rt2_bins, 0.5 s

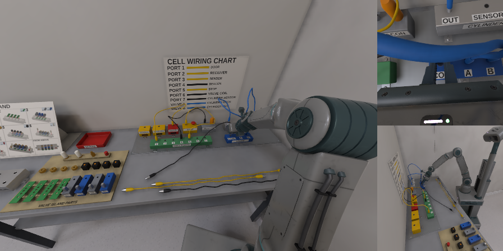R 650 59 77, 56 21 -80, 34 -94 -1, 13. Base. Head 14 37. Camera 7 171 579, 77 20 -61, 25 -97 0

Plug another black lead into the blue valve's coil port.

0 128 128 117 128 128 128 255 128 128 128 128 128
